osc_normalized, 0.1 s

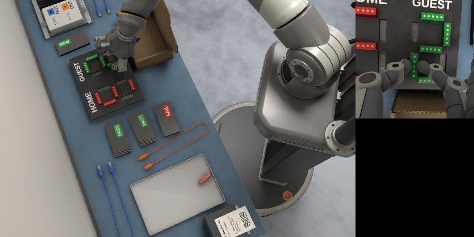R 680 -58 77, 33 20 -92, 61 -79 5, 9, tips 0 -18 176, 30 106 171, 0 14 178, -30 108 170. Camera 285 505 1365, 8 -30 -95, -97 -25 0

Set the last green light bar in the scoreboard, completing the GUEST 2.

[0.000, 0.000, 0.000, 0.000, 0.000, 0.000, 1.00, 0.000, 0.000, 0.000, 0.000, 0.000, 0.000, 0.000, 0.000, 0.000, 0.000, 0.000, 0.000]
